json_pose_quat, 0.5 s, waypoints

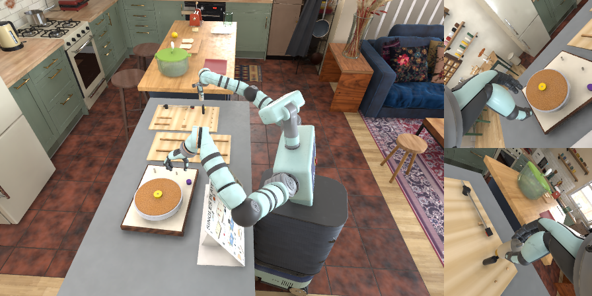R 712 -450 159, 0 0 -100, 57 -82 0, 25, tips 13 20 105, 20 57 105, 5 58 105. L 505 334 321, 0 -1 -100, -98 -20 0, 43, tips 12 -12 104, 20 -67 105, 6 -67 105. Base. Camera 133 973 1089, 21 -70 -68, -95 -30 1
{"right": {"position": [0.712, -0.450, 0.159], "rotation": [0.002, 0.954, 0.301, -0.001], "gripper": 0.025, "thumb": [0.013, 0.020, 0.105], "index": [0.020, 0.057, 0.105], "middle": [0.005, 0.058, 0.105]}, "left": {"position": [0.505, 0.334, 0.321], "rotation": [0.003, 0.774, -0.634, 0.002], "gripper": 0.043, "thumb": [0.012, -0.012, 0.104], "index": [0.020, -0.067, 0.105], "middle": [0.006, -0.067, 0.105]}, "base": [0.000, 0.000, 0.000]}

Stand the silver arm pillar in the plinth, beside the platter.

{"right": {"position": [0.711, -0.452, 0.158], "gripper": 0.010, "thumb": [0.014, 0.033, 0.102], "index": [0.019, 0.050, 0.104], "middle": [0.005, 0.051, 0.103]}, "left": {"position": [0.503, 0.332, 0.322], "rotation": [0.002, 0.774, -0.634, 0.002]}, "base": [-0.004, -0.051, 0.217]}
